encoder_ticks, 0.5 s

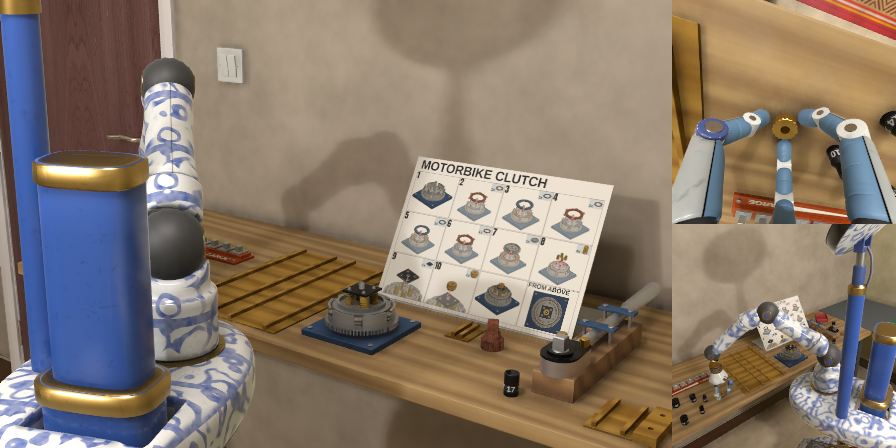R joints -23 46 8 85 -9 50 -20, 537 239 16, 0 -1 -100, 59 81 -1, 37, tips 0 -26 147, 23 13 147, -23 13 147. Torso joints 537. Base. Camera -1229 -635 693, 92 26 -28, 27 -96 0
1788,2573,2138,3018,1949,2612,1822,37,0,-26,147,23,13,147,-23,13,147,537,0,0,2048

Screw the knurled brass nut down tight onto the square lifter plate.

1788,2573,2138,3018,1949,2612,1822,9,0,-13,143,7,4,141,-7,4,141,537,0,0,2048
